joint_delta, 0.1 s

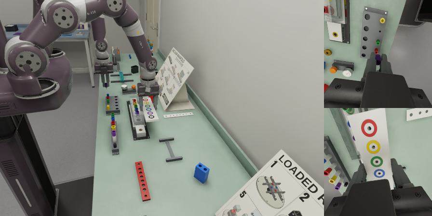R joints -14 47 18 91 -2 25 -68, 470 -88 932, 1 -1 -100, 99 -10 1, 58. L joints 1 16 45 118 -3 2 -94, 301 192 948, 0 0 -100, -99 10 0, 13. Torso joints 816. Base. Camera 241 -870 1436, 30 79 -53, 94 -34 4

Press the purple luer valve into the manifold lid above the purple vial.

R428530439536509495564490 L500518475518497489503487 B500500500
